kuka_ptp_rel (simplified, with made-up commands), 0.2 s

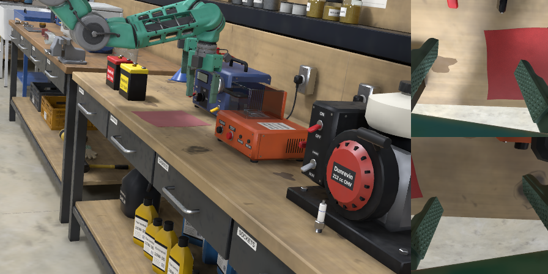R joints 1 -32 65 73 130 134 112, 405 -241 140, 0 0 -100, 30 -95 0, 100. L joints -10 19 10 82 123 144 122, 519 145 148, 0 0 -100, -20 -98 0, 96. Torso joints 467. Base. Camera -396 -1895 486, 44 86 -25, 90 -42 12

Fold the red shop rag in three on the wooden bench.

R: PTP_REL {A1 -4.92, A2 5.81, A3 -2.90, A4 -5.08, A5 2.86, A6 -4.08, A7 -6.00}
R: GRIP(60.2)
L: PTP_REL {A1 -0.76, A2 -1.24, A3 -0.25, A4 0.16, A5 2.01, A6 -2.70, A7 -6.46}
L: GRIP(55.7)
